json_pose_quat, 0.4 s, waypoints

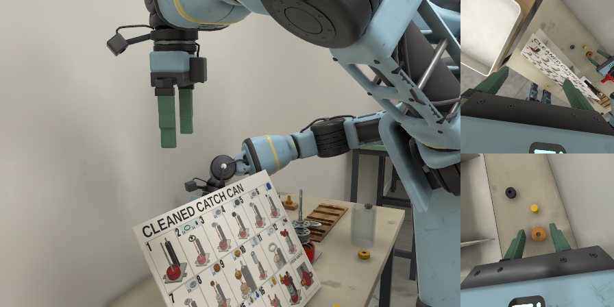R 580 52 58, 6 52 -85, 99 -11 0, 49. L 402 356 411, 0 0 -100, 40 -92 0, 110. Base. Camera 21 866 515, 48 -85 -21, -87 -49 -2
{"right": {"position": [0.580, 0.052, 0.058], "rotation": [0.184, -0.715, -0.643, -0.204], "gripper": 0.049}, "left": {"position": [0.402, 0.356, 0.411], "rotation": [0.000, -0.979, -0.202, -0.001], "gripper": 0.110}, "base": [0.000, 0.000, 0.000]}

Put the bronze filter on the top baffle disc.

{"right": {"position": [0.578, 0.051, 0.018], "rotation": [0.184, -0.716, -0.642, -0.204]}}
